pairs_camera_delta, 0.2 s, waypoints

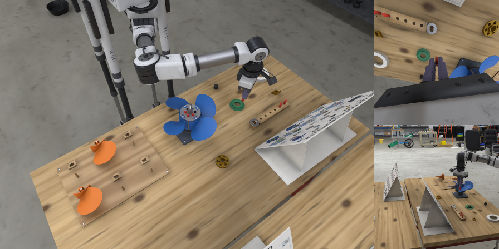R 233 -119 1027, 2 57 82, -46 73 -50, 9. Base. Camera 952, -1 -57 -82

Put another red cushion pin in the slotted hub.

position x=-54 y=+3 z=-17 rotation rx=+0.1 ry=-5.5 rz=-7.1 grip=-9 | base forward=+0 left=+0 turn_left=+0.0
